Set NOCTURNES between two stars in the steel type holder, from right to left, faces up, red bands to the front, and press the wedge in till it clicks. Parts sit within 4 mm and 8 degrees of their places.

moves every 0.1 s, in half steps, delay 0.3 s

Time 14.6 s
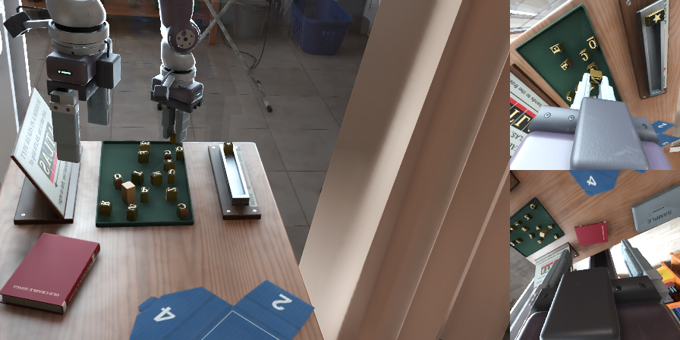C533 R456603419500600500487500401094e415491402 L478657517499600500593501463020e458533508

L568522521501458497500
L539514513501476497500
L517506504501490497500
hold
hold
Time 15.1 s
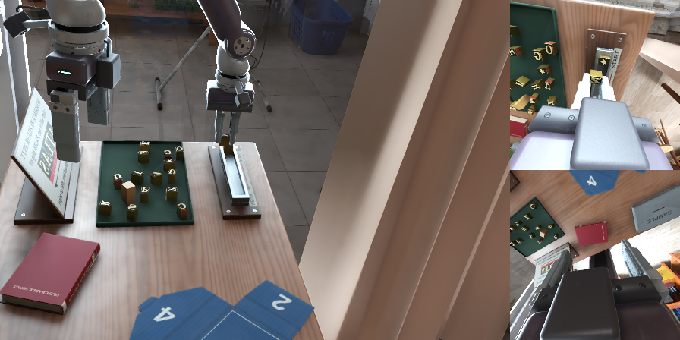C533 R456603419500600500487500401094e415491402 L504661525499600499599501514020e463549509

hold
hold
L497510499
L497522497
L497524497
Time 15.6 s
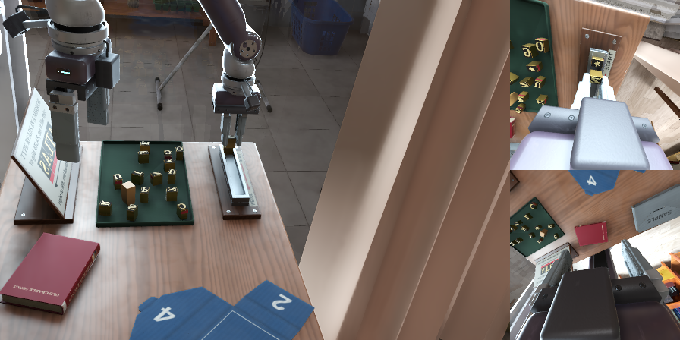C533 R456603419500600500487500401094e415491402 L506662526500600500598500518020e464551509

L497518499
L497514499
L497512499502500499500
L497508503
L496502506
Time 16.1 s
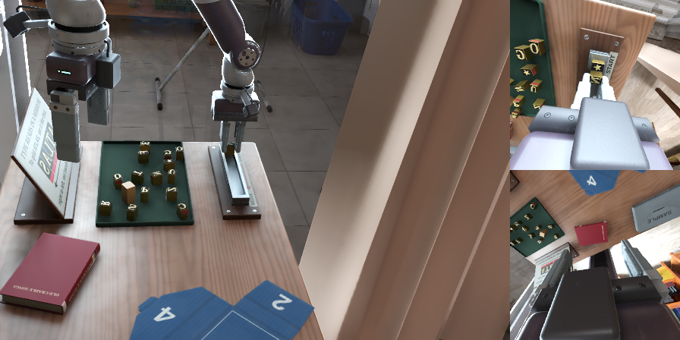C533 R456603419500600500487500401094e415491402 L506667526500600499598500518020e464556509

hold
hold
L497498499
hold
L497498499500500500511
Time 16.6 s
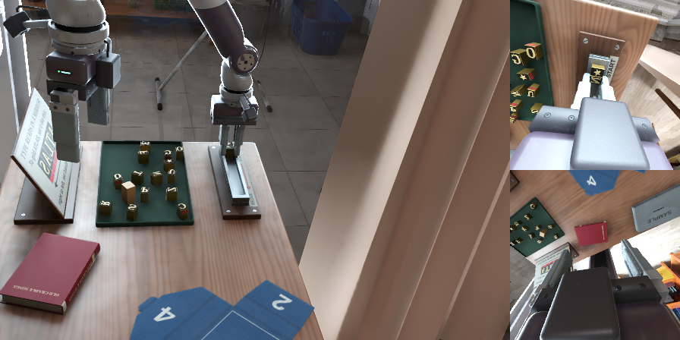C533 R456603419500600500487500401094e415491402 L505669527500600500598500518020e464558509

hold
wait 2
L499494498
L497482499500502500500
L495470498500506500500
L485470499500520500500
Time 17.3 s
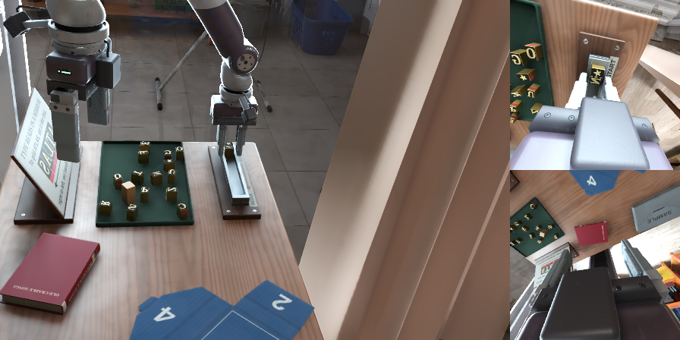C533 R456603419500600500487500401094e415491402 L505670527500600500598500518031e464558510

L477476500500536500500
L467486502500554500500
L458494501500568500500
L454496503500574500500
L454496503501574502500
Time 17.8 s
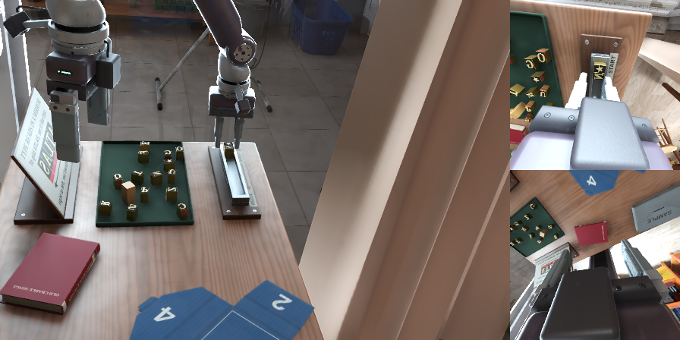C533 R456603419500600500487500401094e415491402 L503664527500600500600500504031e463552510

L454498503501574502500
L456498502500574500500
L454498503498574501500
L456500502501574502500
L458508503501572502500
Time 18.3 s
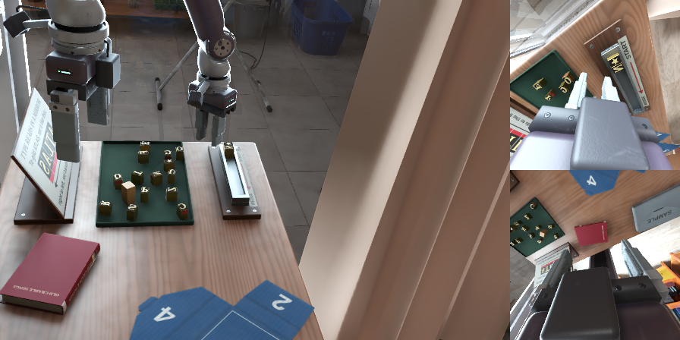C533 R456603419500600500487500401094e415491402 L492664528500600500582500443031e460545512

L460516502500566500500
L470516501500548500500
L480510499500528500500
L491504499
L496500500
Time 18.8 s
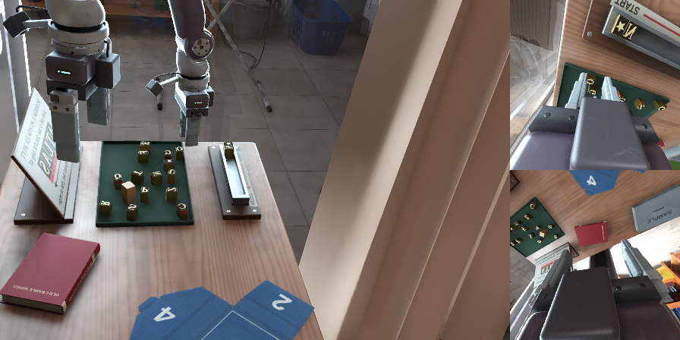C533 R456603419500600500487500401094e415491402 L481666529500600500531500405031e457543516

hold
hold
L499510498
L500522500
L500526500
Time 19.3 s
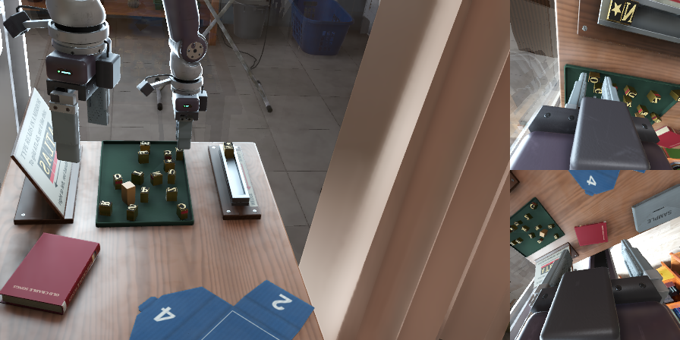C533 R456603419500600500487500401094e415491402 L479668529500600500519500402031e457544517

L497520499
L497514499
L497508499
hold
hold
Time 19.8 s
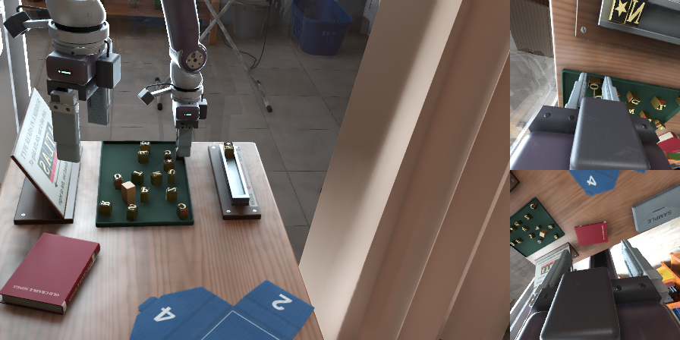C533 R456603419500600500487500401094e415491402 L479673529500600500519500402031e457549517

L499498498500500500469
hold
hold
hold
hold
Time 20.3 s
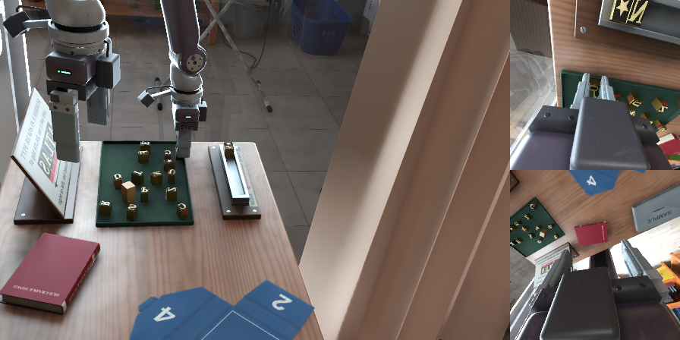C533 R456603419500600500487500401094e415491402 L479674529500600500519500402020e457551517

hold
L501482497500508500500
L507464495500518500500
L521440492502534499500
L530428489500552500500
L536442488500564500500
L538464488500568500500
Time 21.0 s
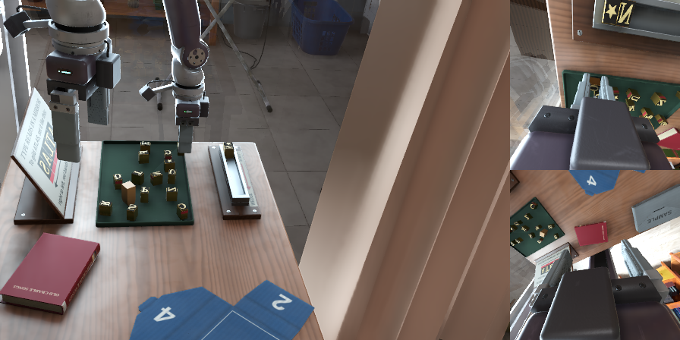C533 R456603419500600500487500401094e415491402 L480669529500600500510500401020e457548516

L541484489500568500500
L540494487500568500500
L540498487500568500500
L540498487500568500500
L540496487500568500500
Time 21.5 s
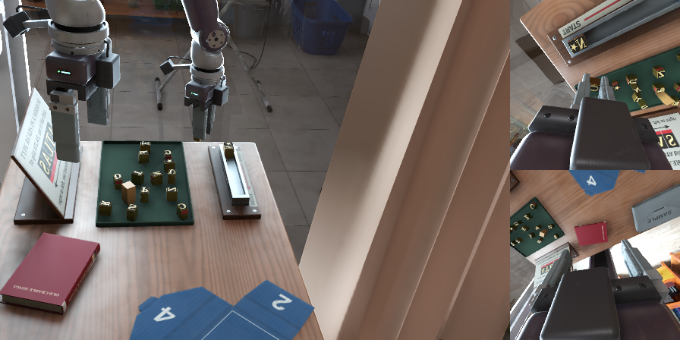C533 R456603419500600500487500401094e415491402 L491659526500600500454500411020e459540512

L540498487502568499500
L538506488501566497500
L534512489499560498500
L524512491500544500500
L513508495500526500500
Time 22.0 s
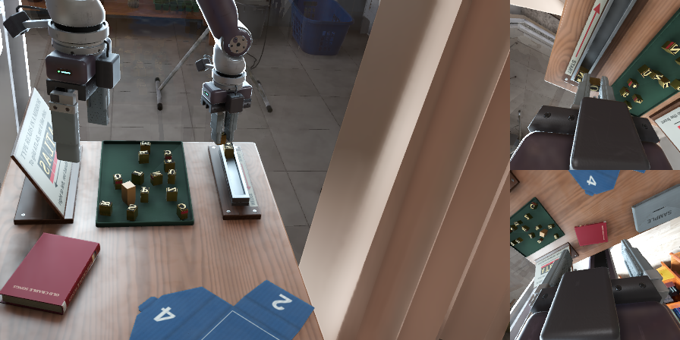C533 R456603419500600500487500401094e415491402 L502660523500600500411500455020e462545508

L506504498
hold
hold
hold
L497508499
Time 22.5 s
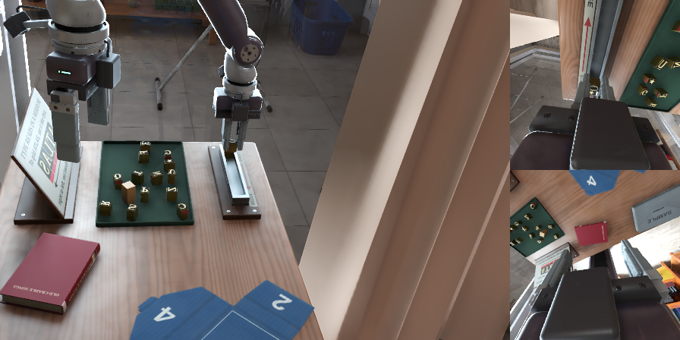C533 R456603419500600500487500401094e415491402 L507663522500600500402499482020e464552506

L496520500
L496524500
L497520499
L498516501
L498512501
L497506503
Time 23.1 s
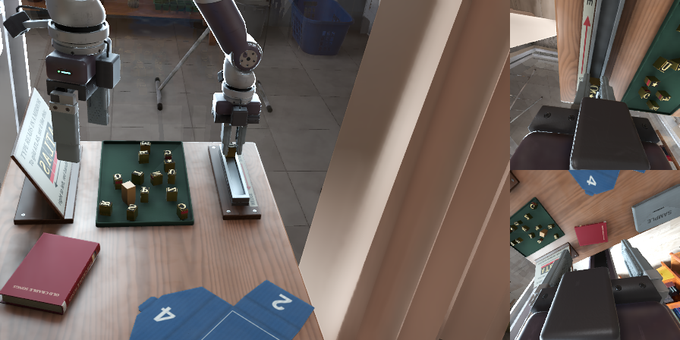C533 R456603419500600500487500401094e415491402 L506666522500600500402499481020e464555507

L497502503
hold
L498498501
hold
hold
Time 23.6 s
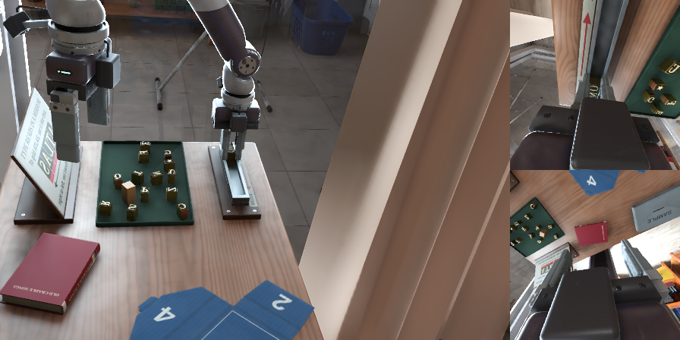C533 R456603419500600500487500401094e415491402 L506670523500600500402500481020e464558507

L497498499502502499512
hold
L497498499500500500500
L499496498
L499494498
L497482497
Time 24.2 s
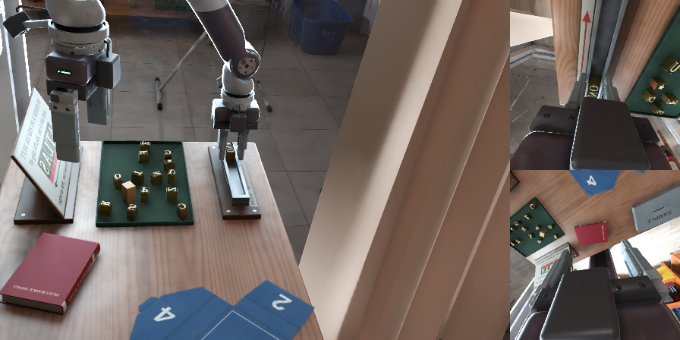C533 R456603419500600500487500401094e415491402 L506670523500600500402500482032e464558507

L496472495
L493470488500508500500
L486476473500518500500
L470486445500540500500
L457496416500562500500
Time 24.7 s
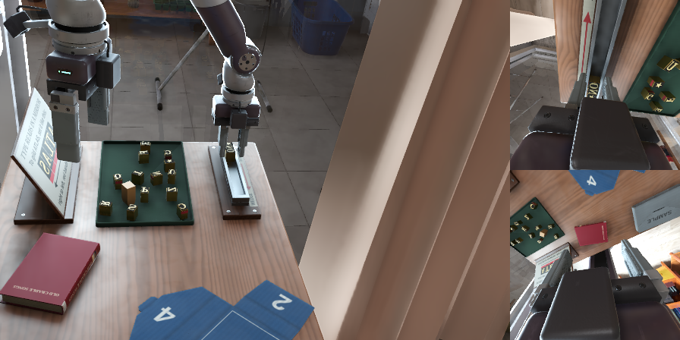C533 R456603419500600500487500401094e415491402 L506667523500600500402500482032e464555507

L449504400500574500500
L447506394498578501500
L443508391498580501500
L443508391498580501500
L447508394500576500500
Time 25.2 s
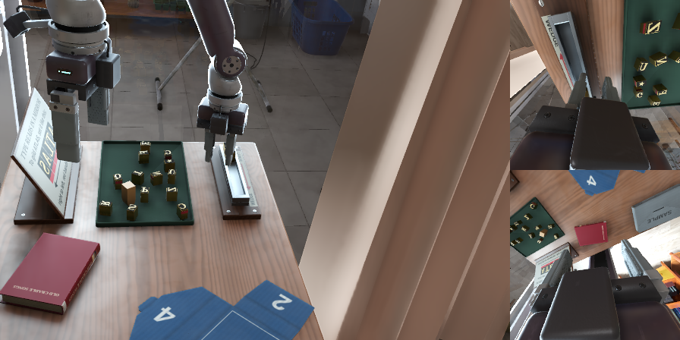C533 R456603419500600500487500401094e415491402 L499665507500600501403500523032e465546498

L452508403500570500500
L462504429498552501500
L478502459498530501500
L491500482498512501500
hold
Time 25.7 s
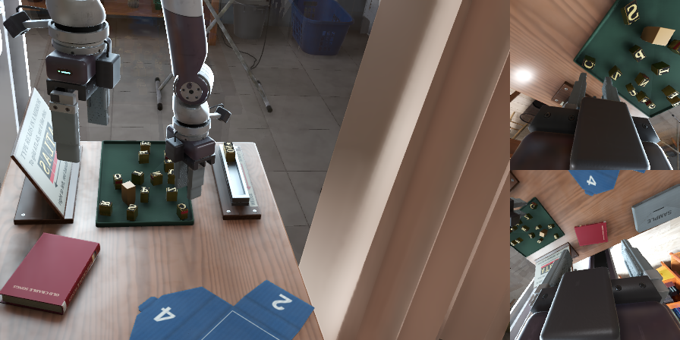C533 R456603419500600500487500401094e415491402 L485667480500600501440500580032e464542479

hold
L498500501500500500500
hold
hold
L500510500
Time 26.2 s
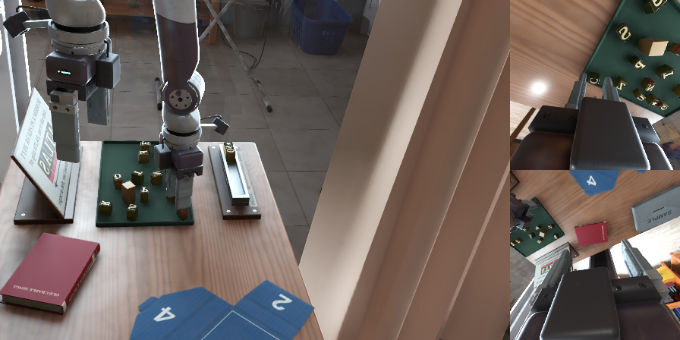C533 R456603419500600500487500401094e415491402 L483667475500600500451500587032e464542476

L500520500
L498524501
L499522498
L499516498
L499508498
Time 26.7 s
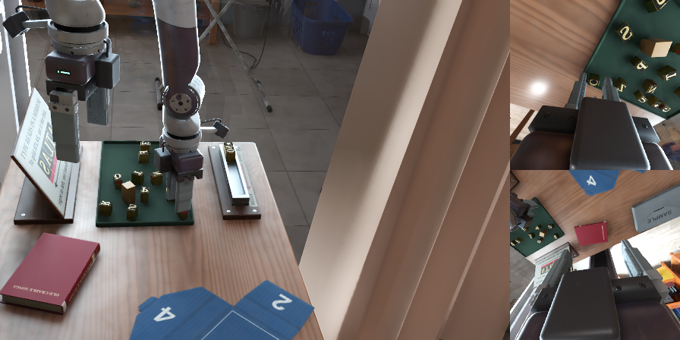C533 R456603419500600500487500401094e415491402 L483670475500600500451500587032e464545476

hold
hold
L498498501500500500468
hold
hold
